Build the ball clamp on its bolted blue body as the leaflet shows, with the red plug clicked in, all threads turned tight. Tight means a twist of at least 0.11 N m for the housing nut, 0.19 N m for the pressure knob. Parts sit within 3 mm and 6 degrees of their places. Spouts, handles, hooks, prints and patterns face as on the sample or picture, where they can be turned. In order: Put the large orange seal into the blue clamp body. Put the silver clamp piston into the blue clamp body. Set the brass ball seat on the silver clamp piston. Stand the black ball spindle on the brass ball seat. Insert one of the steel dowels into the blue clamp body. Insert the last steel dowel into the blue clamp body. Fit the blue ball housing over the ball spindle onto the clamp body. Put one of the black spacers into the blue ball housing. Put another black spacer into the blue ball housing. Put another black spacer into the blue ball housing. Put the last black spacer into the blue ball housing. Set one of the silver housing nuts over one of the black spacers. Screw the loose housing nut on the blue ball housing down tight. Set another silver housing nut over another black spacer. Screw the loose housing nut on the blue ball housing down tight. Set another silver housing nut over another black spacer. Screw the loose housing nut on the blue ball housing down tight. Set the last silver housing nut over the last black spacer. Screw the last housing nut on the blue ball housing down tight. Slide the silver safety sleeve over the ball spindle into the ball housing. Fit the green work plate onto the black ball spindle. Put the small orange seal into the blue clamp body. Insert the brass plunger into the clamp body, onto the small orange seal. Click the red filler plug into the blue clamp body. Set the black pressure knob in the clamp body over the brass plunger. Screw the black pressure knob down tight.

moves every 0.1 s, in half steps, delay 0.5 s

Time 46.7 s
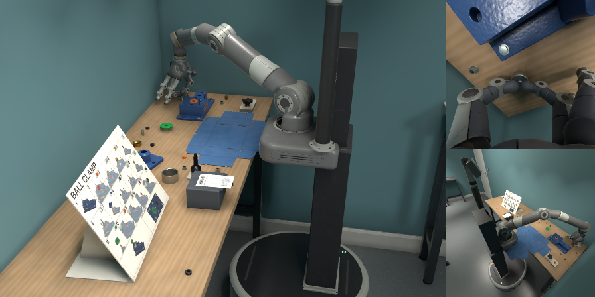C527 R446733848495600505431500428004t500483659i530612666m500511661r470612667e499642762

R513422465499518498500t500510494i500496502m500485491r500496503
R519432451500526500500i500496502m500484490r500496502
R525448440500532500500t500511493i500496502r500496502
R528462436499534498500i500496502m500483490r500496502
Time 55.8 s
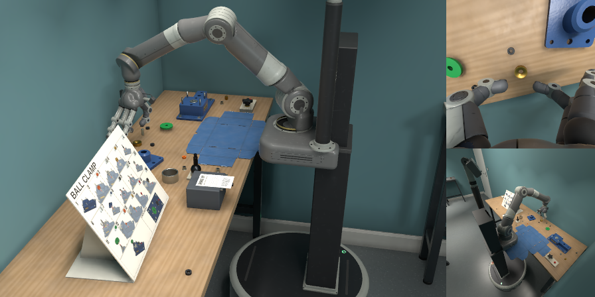C527 R412721724501600500448501415046t500464657i530623659m500533660r470625657e497611695

R501516502500490500500
R500534504500482500500e486514502
R498544505500484500500e483518501
R499542503500488500500e485516505
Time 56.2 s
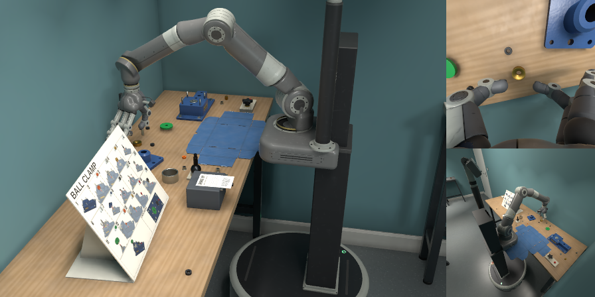C527 R412723723500600500448500414046t500464657i530623659m500533660r470625657e496612694

R499534503500492500500e486512504
R501526502e490510502
R500516500e496506500
hold
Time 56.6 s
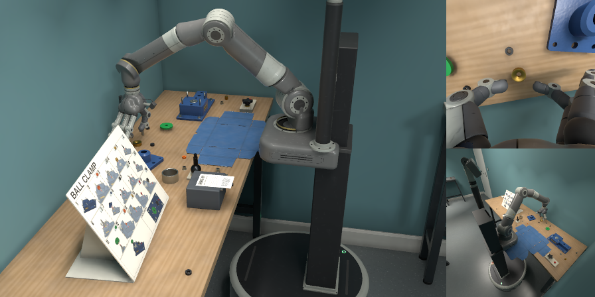C527 R412727724500600500454500411046t500464657i530623659m500533660r470625657e495613695

hold
hold
hold
R500502500t500504500i500502498m500495500
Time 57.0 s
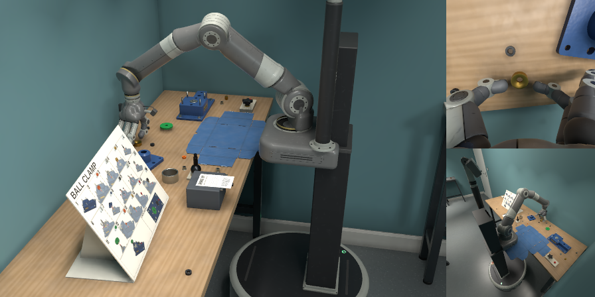C527 R411735724501600500460500408046t500464657i530623659m500533660r470625657e492616696

hold
Rm500495500
Rt500506500m500495500
Rm500495500
Rm500495500
Rt500503500m500495500
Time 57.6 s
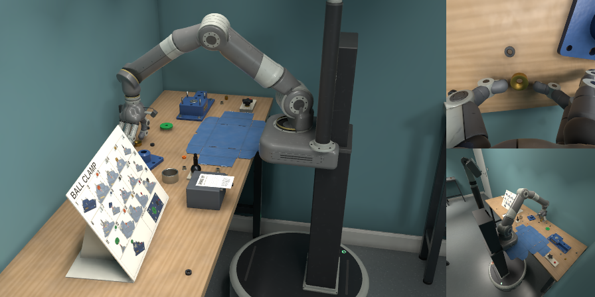C527 R411735724500600500460500408045t500465657i530623659m500533660r470625657e492617695

Rt500503500m500495500
Rt500498500m500499500
Rt500500499i500502498m500497499r500498502
Rt500502498i500498502m500495497r500493506
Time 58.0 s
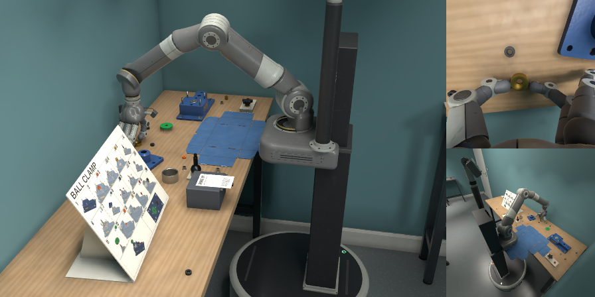C527 R411736724500600500460500408033t500470658i530622660m500526660r470625657e491617695

Rt500502499i500495504m500496498
R500498500t500504499i500494505m500494498r500492506
R501480502i500493505r500492506
R506460508t500505499i500494504r500492506
R521448530t500505498i500495503m500493497r500492505
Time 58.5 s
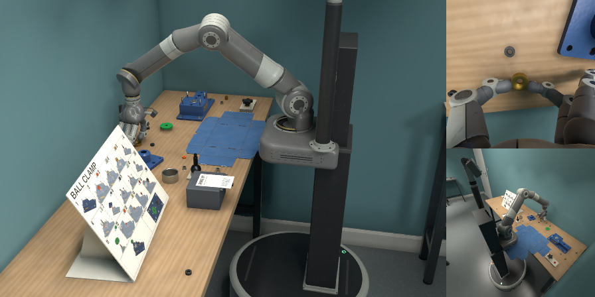C527 R411736724500600500460500408028t500471658i530622660m500523660r470624657e492617695

R536450554i500493505r500492505
R546460571i500492505m500493497r500492505
R553470581500502500500r500492505
R556474584i500499500r500492505e529476529
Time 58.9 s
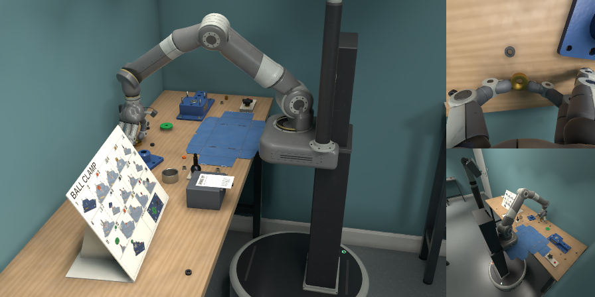C527 R411734724501600500460501408028t500471658i530614666m500522660r470616664e492616696

R557474586499502498500i500499500e526478528
R556474584499502498500i500498501e525480530
R555474587i500495502r500499500e526482532
R557474586500502500500e526486532
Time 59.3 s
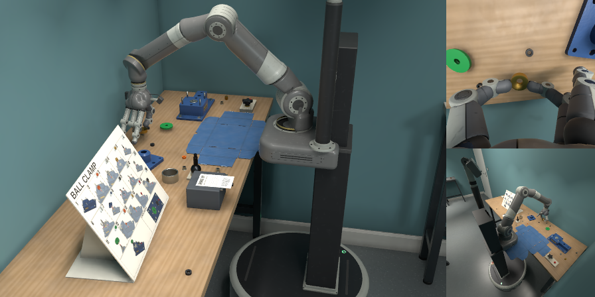C527 R418724735500600500460500408027t500471658i530607671m500522660r470606671e499609700

R556474584i500496502
R556476584i500495502r500498501
R556476584502502499500
R556474584
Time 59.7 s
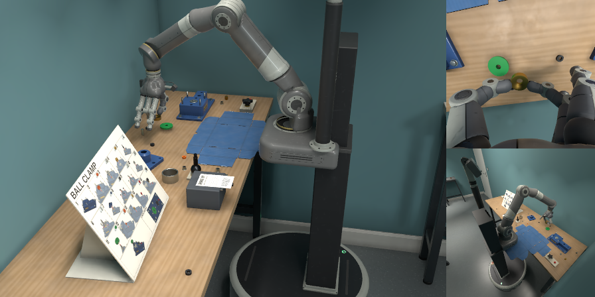C527 R431718753500600500459500409027t500471658i530603673m500522660r470599675e505604707

R555474585
R555476585499502498500
R554480583e505504531
R546494571e499506527
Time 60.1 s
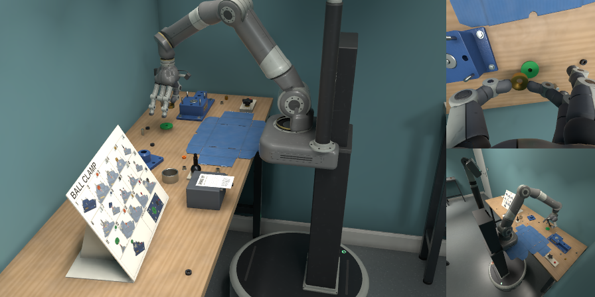C527 R443713772500600499458499409027t500471658i530598675m500522660r470598675e511601714

R538512553
R523532536
R511542519
R505540506
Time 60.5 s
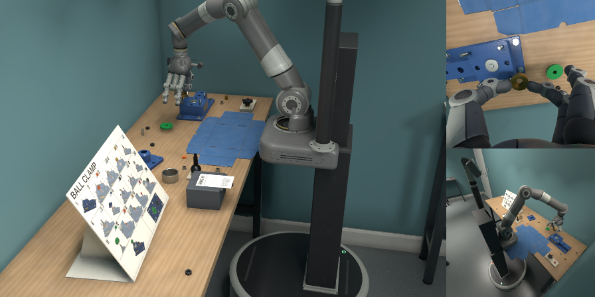C527 R456707791500600500457500410027t500471658i530595676m500522660r470596676e515600722

R503530501
R500516500501502502500
R500506500
hold
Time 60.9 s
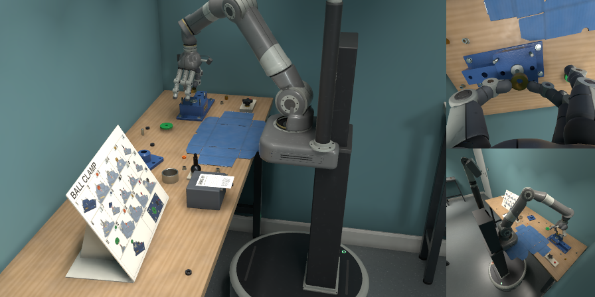C527 R464710803500600499457500410027t500471658i530595676m500522660r470596676e514602728

hold
hold
R500504500
R500508500
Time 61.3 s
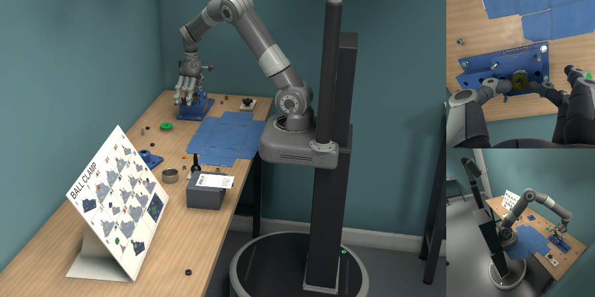C527 R464717804500600499456500410027t500471658i530595676m500522660r470596676e512604730

R500510500
R502510499
R502510499
R500510500
R500508500
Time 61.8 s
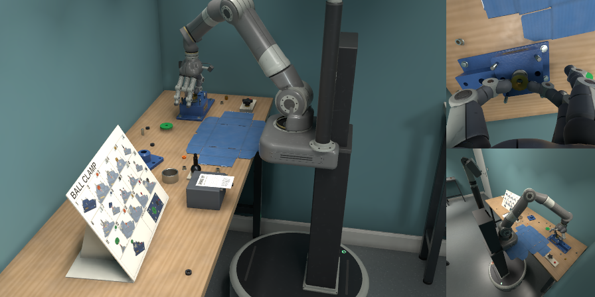C527 R465717804500600500456500410027t500471658i530595676m500522660r470596676e512604730

hold
hold
hold
hold
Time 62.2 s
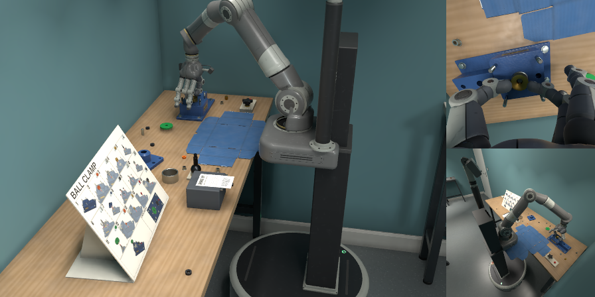C527 R465719804500600500456500410027t500471658i530595676m500522660r470596676e511604730

Rt500502499m500497499
Rt500501500m500499500
R500500500t500498500m500502500
Rt500497500m500503500
Rt500495500m500505500
Rt500497500i500514493m500506500r500513493
Rt500499500i500517491m500504500r500517490
Ri500517490r500516490
R500498500t500501500i500516489r500515490
R501480497i500514489r500513490
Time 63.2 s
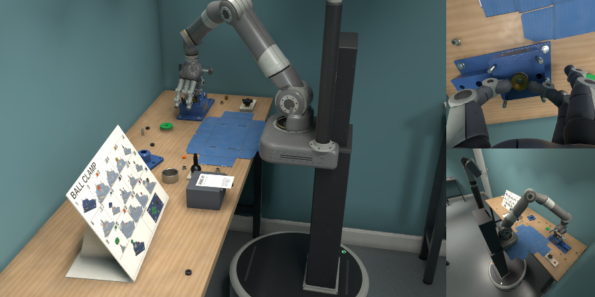C527 R465720804500600500456500410030t500470658i530595676m500524660r470596676e511605731

R501460493t500506500i500512491m500495500r500511491
R502450471t500503499i500505496m500497499r500505495
R504452443t500503500i500503497m500497500r500503497
R505468416499502498500t500500499i500500499m500498499r500501499e536466444
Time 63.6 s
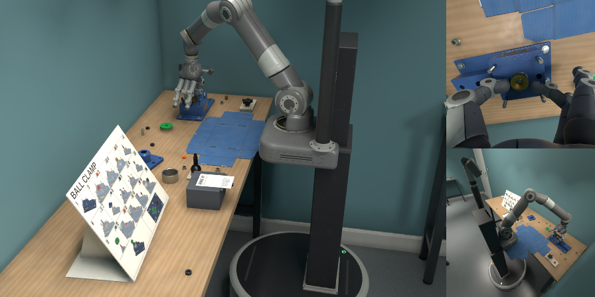C527 R465720804500600500456500410037t500468658i530609669m500529660r470610668e511605731

R507486400499504498500t500502499i500496503m500496498r500497503e537468441
R504496395499504498500t500499500i500501499m500499500r500501500
R507496396500504500500t500501499i500499501m500497499r500498502
R508494397t500501501i500503498m500501501r500502498
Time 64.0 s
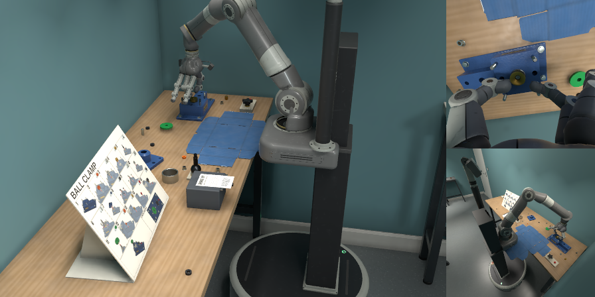C527 R465713802500600500456500410031t500471658i530624658m500526660r470623658e515601728

R507494396499502498500t500502500i500501500m500498500r500499500
R507496396499504498500i500501499m500501501r500502498
R507496396
R509494395497502499500
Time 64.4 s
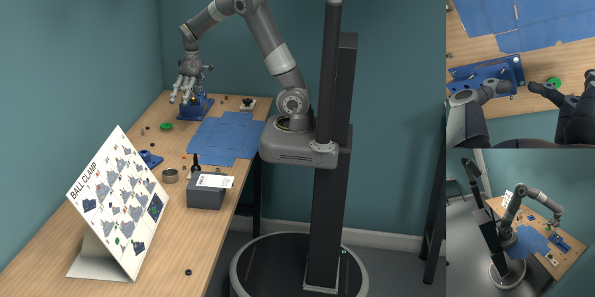C527 R466709781500600500454500411028t500472657i530622659m500523659r470623659e524593715

R507494396497504499500i500505496
R507496396i500505496
R507496396499502498500
R507494396499504498500
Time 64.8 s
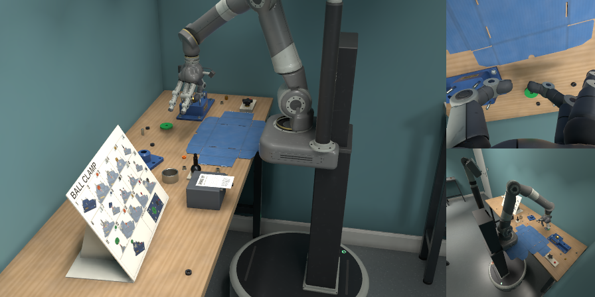C527 R468708758500600501452501412026t500473657i530625657m500523659r470623658e537588708

R507494396
R507496396498502501500
R508496397498502501500
R507494396498504501500
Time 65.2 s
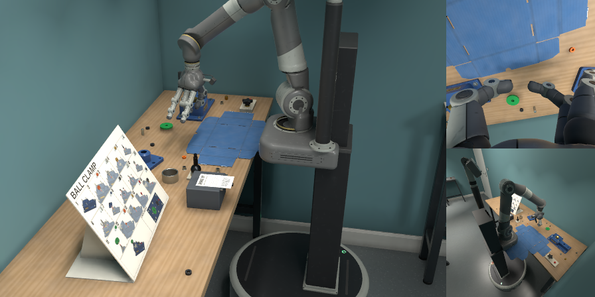C527 R469706735500600500450500414027t500474657i530622659m500524660r470625657e548585704

R507494396
R507496396497502499500
R507496396497502499500
R507496396497504499500
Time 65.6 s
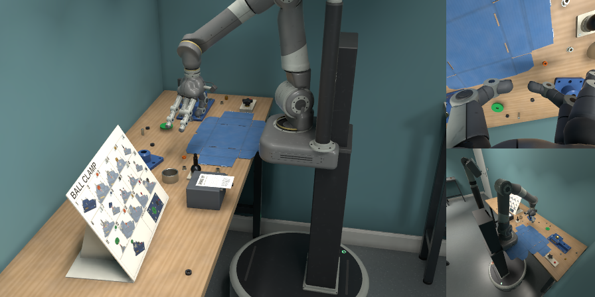C527 R471705712500600501448501415027t500474657i530625657m500524660r470625657e554584703

R506494398
R506496407498502501500
R506500418498502501500
R504510447
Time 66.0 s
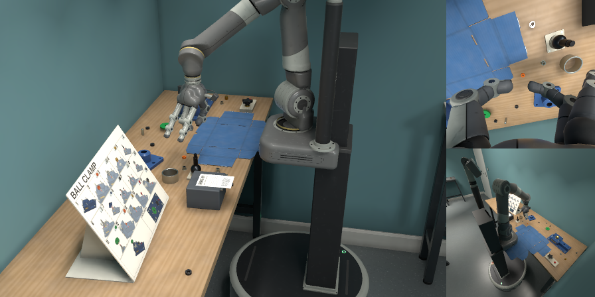C527 R472704689500600501446501416027t500474657i530625657m500524660r470625657e556584701

R502518475
R499514494
hold
R498500501500500500500
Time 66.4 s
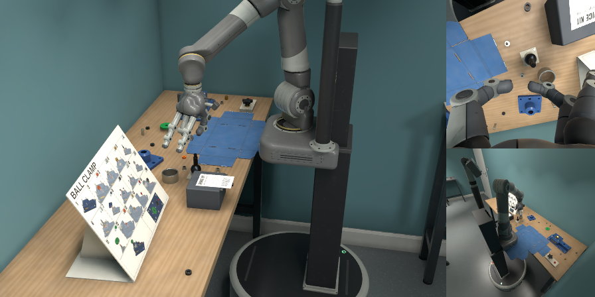C527 R474703666500600500444500417027t500474657i530625657m500524660r470625657e553584697

hold
R500500500
hold
hold
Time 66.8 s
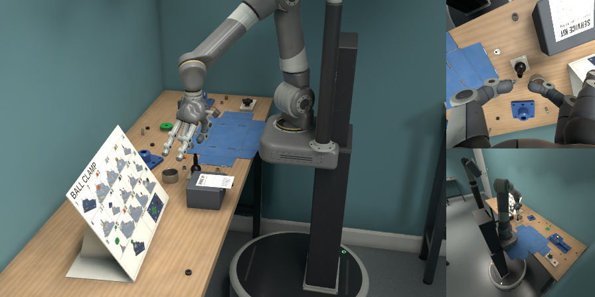C527 R474706659500600500443500418027t500474657i530625657m500524660r470625657e550585695

hold
R499518503
R499536503
R498542501500502500500
